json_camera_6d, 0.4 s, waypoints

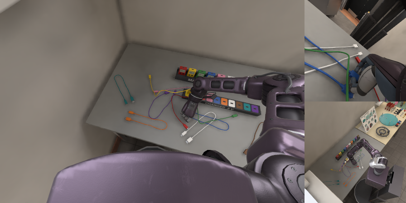R 195 83 665, -1 47 88, -44 79 -42, 8, tips 14 24 90, 15 52 92, 6 36 62, -8 33 55, -18 32 50. Base. Head 0 63. Camera 1432, 0 -45 -89
{"arm": {"position": [0.195, 0.083, 0.665], "rotation": [0.898, 0.393, -0.198, -0.440, 0.793, -0.422], "gripper": 0.008, "thumb": [0.014, 0.024, 0.090], "index": [0.015, 0.052, 0.092], "middle": [0.006, 0.036, 0.062], "ring": [-0.008, 0.033, 0.055], "little": [-0.018, 0.032, 0.050]}, "base": [0.000, 0.000, 0.000], "head": [-0.001, 1.099]}

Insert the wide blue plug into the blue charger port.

{"arm": {"position": [0.195, 0.085, 0.667], "rotation": [0.898, 0.393, -0.199, -0.440, 0.788, -0.430], "gripper": 0.000, "thumb": [0.015, 0.029, 0.088], "index": [0.016, 0.046, 0.089], "middle": [0.006, 0.036, 0.060], "ring": [-0.008, 0.033, 0.053], "little": [-0.017, 0.033, 0.048]}, "base": [0.000, 0.000, 0.000], "head": [0.002, 1.098]}
